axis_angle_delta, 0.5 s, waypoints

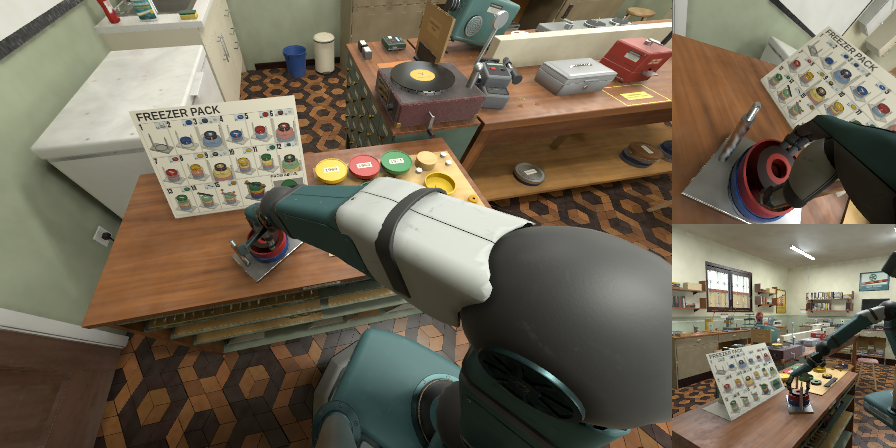R 186 529 895, -7 3 -100, 37 93 0, 61, tips 15 9 125, 21 85 126, 4 85 125. Base. Head 30 56. Camera 2 208 1421, 49 28 -83, 49 -87 0

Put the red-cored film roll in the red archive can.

position: 0.0 0.0 0.0; rotation: -0.19 -0.80 -0.57 0.2; gripper: 6.9; thumb: 0.0 -0.5 0.0; index: 0.0 0.3 0.0; middle: 0.0 0.3 0.0
base: 0.0 0.0 0.0
